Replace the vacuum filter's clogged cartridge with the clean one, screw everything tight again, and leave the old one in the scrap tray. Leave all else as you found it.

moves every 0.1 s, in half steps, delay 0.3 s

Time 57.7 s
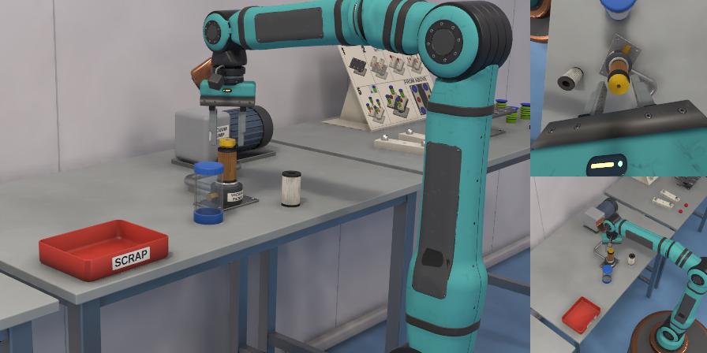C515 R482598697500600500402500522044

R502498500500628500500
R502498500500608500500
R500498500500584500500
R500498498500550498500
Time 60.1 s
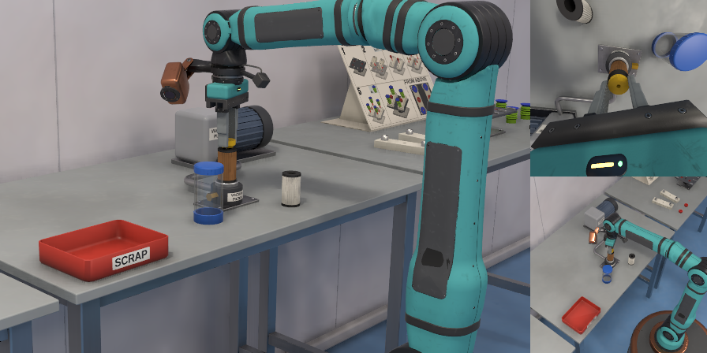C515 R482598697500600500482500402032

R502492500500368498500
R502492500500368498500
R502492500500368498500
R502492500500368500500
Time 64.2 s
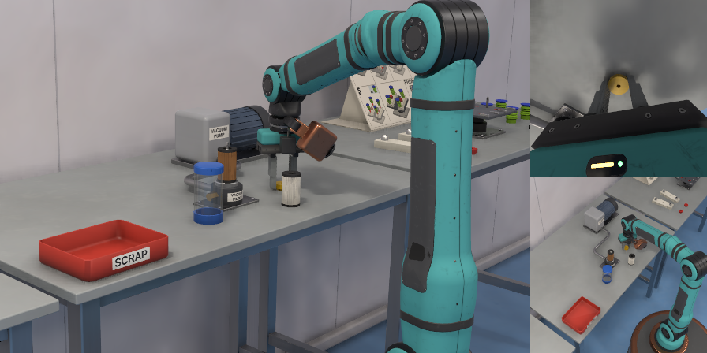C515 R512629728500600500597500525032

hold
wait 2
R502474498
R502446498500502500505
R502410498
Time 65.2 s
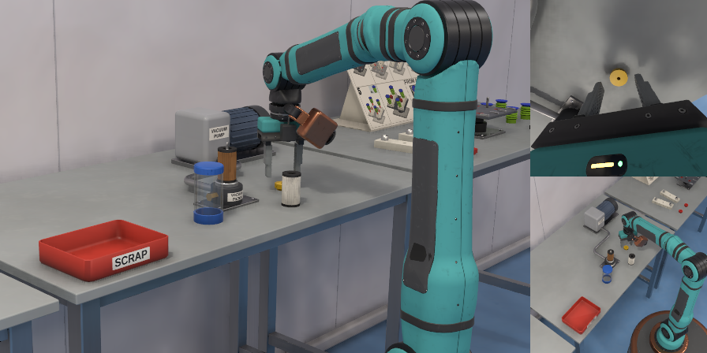C515 R512617728500600500597500524059

R464392464500490500504
R443422440500484500500
R425450423500478500503
R412476410500474500500
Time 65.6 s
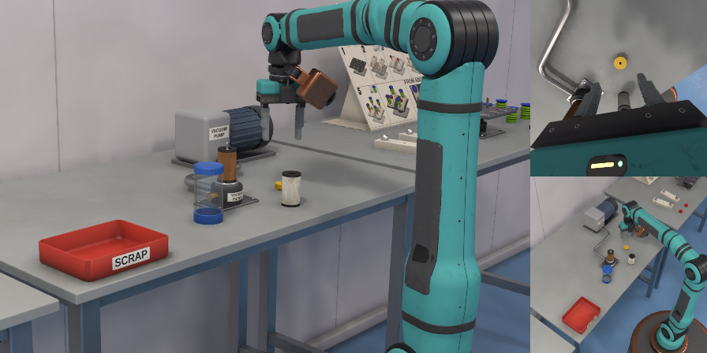C515 R510596725500600500596500527067

R407488404500472500503
R408496406500472500500
R415504411498474500500
R430522428498480500500
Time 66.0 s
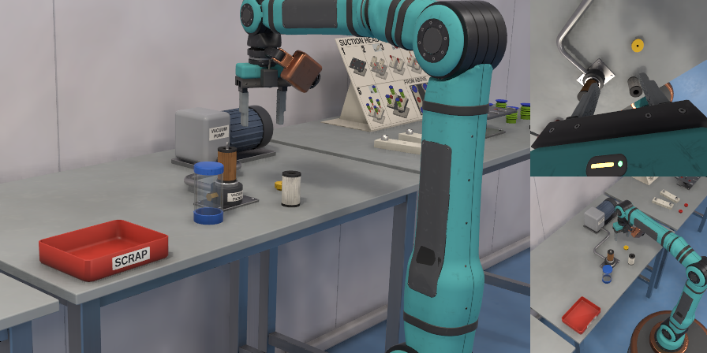C515 R496590712500600501592499540073

R451540449498484502494
R474556471
R489564486498496502497
R497562495
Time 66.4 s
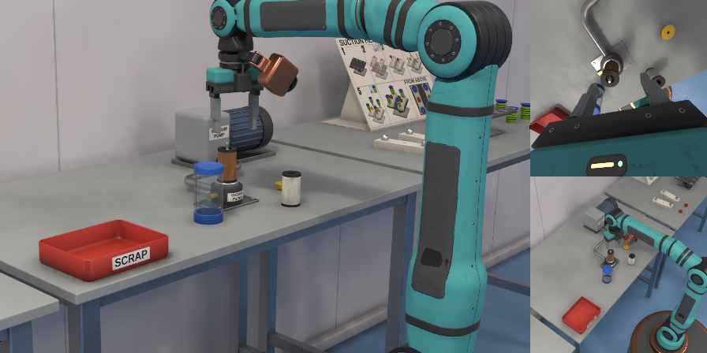C515 R484593699501600500586499551067

R500556498500500500496
R502544498
R502532498
R502518498
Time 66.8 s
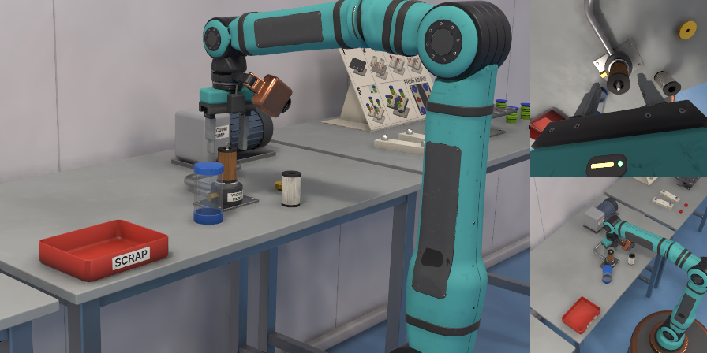C515 R482604697500600500585500553060

R502508500
hold
hold
hold
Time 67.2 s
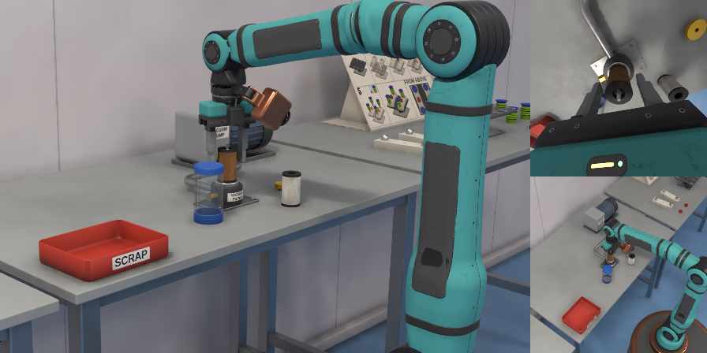C515 R482608697500600500585500553060

R502498498500500500471
hold
hold
hold
hold
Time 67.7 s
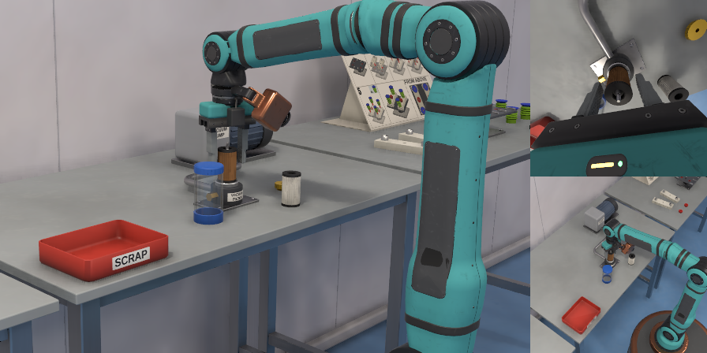C515 R482608697500600500585500553039

R502496500500500500493
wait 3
R500474498
R500448498
R502420498
R502406500
R502398500
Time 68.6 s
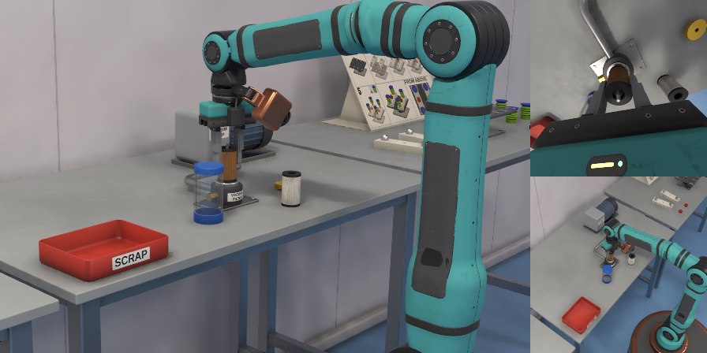C515 R482607697500600500585500553038

R500400498
R495410487500498500500
R488426472500494500500
R473452446500486500500
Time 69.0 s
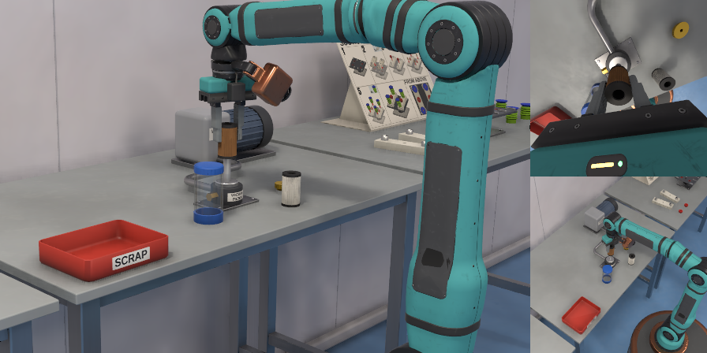C515 R482591697500600500585500553038

R459478420500480500500
R447500397500476500500
R442510383498472502500
R439514378498470502500
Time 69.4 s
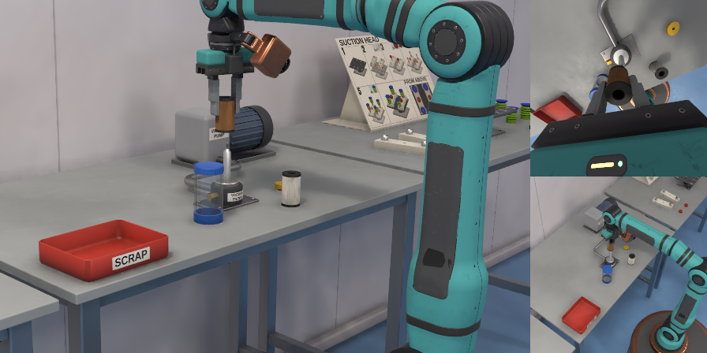C515 R480580692501600500582499557038

R439514378498468502500
R436514376498468500500
R436514376498468500500
R436514376498470500500
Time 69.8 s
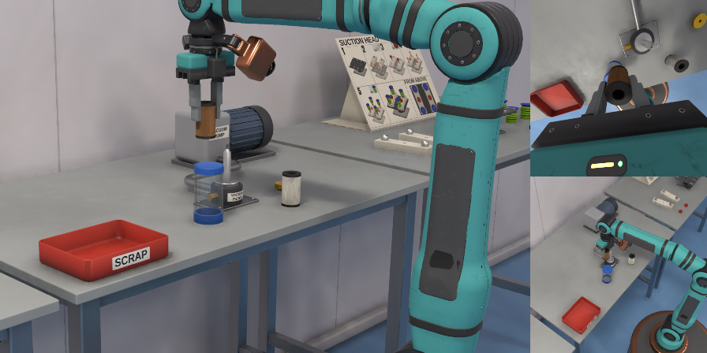C515 R470582673500600501572499569038

R436514376498470502500
R436516376498470502500
R436516376498470500500
R436516376498470500500
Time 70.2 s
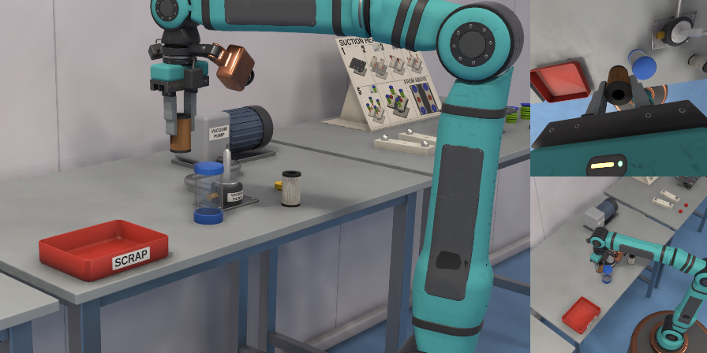C515 R459584653501600501559499581038

R436514376498470500500
R438514376498470502500
R439518378498472502500
R443530387498476500500
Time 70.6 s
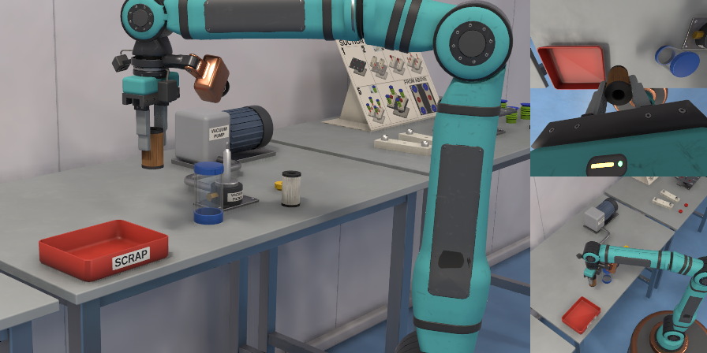C515 R448587632501600501544499590038

R450544402498478500500
R466566431
R482584461
R494600483498496502500
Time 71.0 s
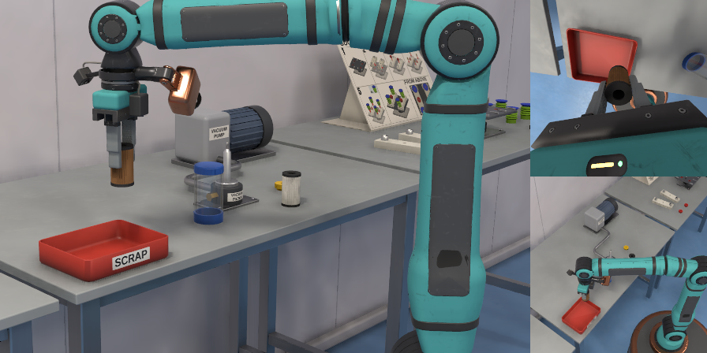C515 R438591612501600501529499596038

R499604496
R502592500
R504572499500500500500
R504550499
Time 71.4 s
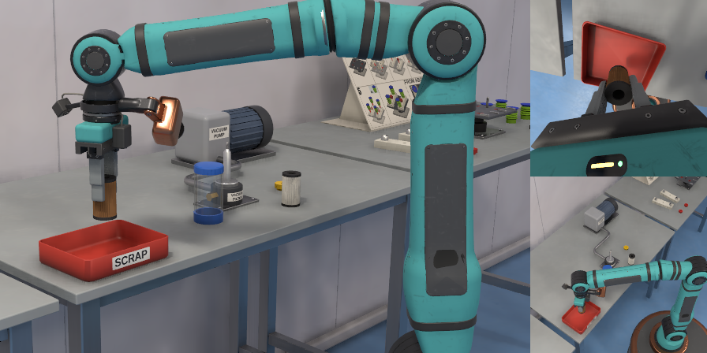C515 R435606605500600500524500597038

R504536499
hold
R502508500
hold
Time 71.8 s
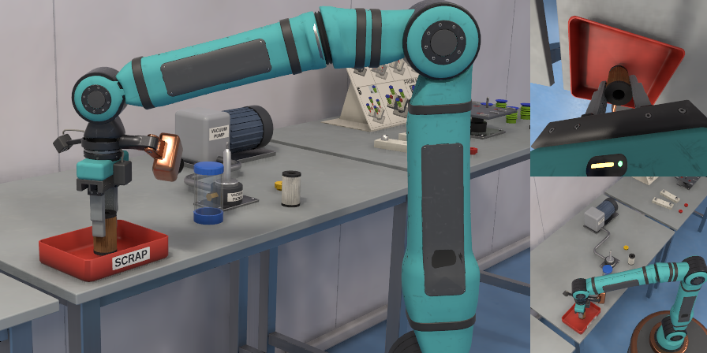C515 R435618605500600500524500597038

hold
R502500500500500500519
hold
hold
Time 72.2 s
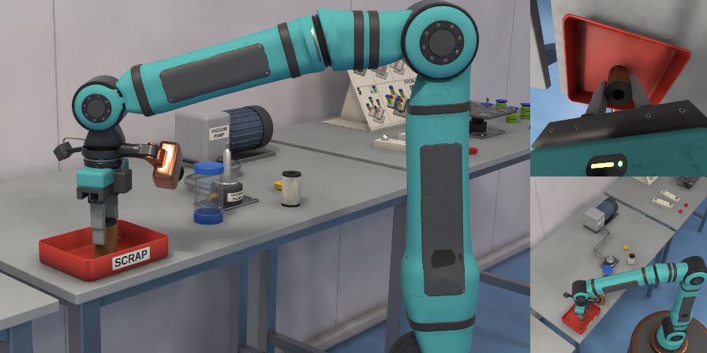C515 R435620605500600500524500597038

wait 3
R502472500
R502444500
R502408500
R505384503
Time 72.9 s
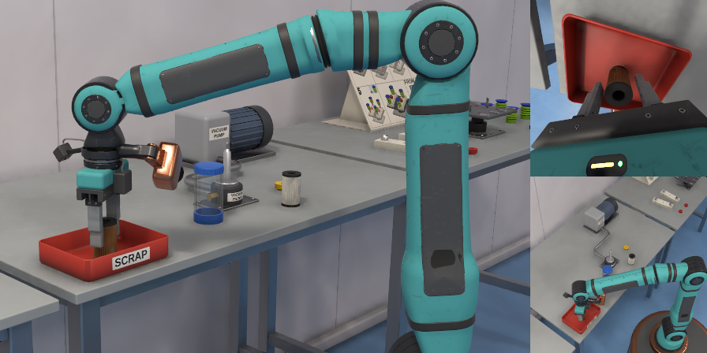C515 R435620605500600500524500597057

R515374511500502500500
R526380525500506500500
R546404548500512500500
R565432571500516500500
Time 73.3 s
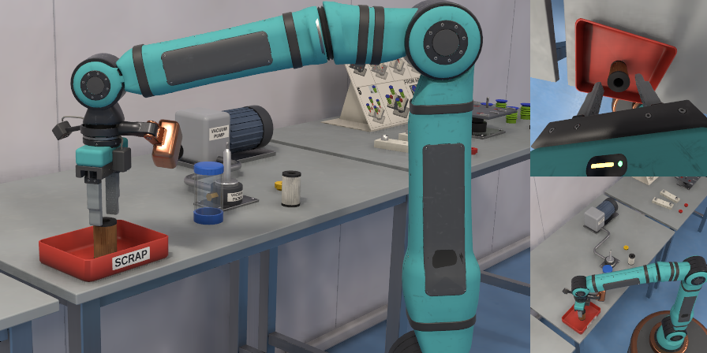C515 R435605605500600500524500597057

R583460587500520500500
R591480598500524500500
R594492601500526500500
R596498603502528500500
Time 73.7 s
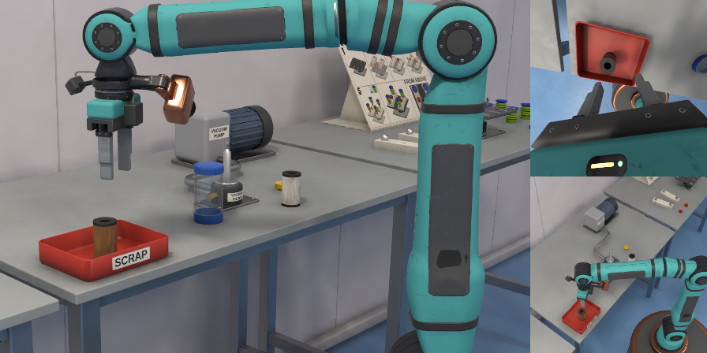C515 R442590614500600500531500595057

R596498603502528500500
R596498603502530500500
R596498603502530500500
R596500603502532500503
